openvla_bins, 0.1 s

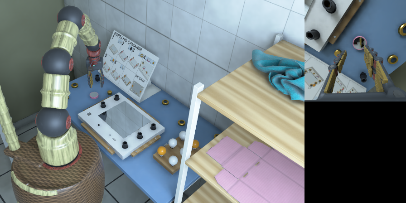R -336 -108 1942, -5 75 66, -99 -9 4, 52. Base. Camera 1307, 5 -75 -66

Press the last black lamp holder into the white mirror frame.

124 122 136 128 127 127 100 128 128 128
